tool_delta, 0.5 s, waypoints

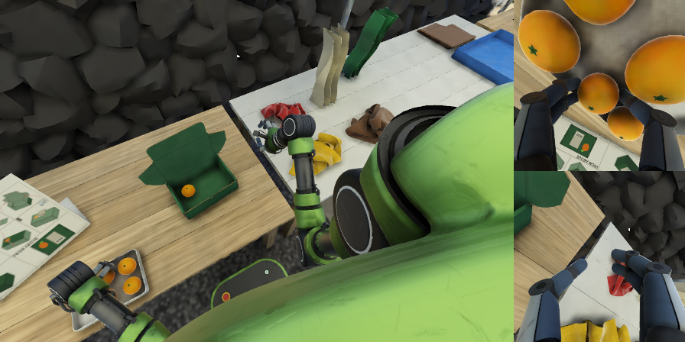R 16 649 539, -38 55 74, 32 -68 67, 34, tips 0 -26 146, 12 25 146, -12 25 147. L -538 838 44, -20 91 38, -31 30 -90, 50, tips 0 33 145, 12 -34 147, -12 -34 146. Base. Head -29 60. Camera 1669, 0 87 50, 100 0 0

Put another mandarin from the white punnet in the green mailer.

R499500500500500500501t500500500i500500501m500500500 L487481444500500500485t500490498i500507499m500508499 B500500499
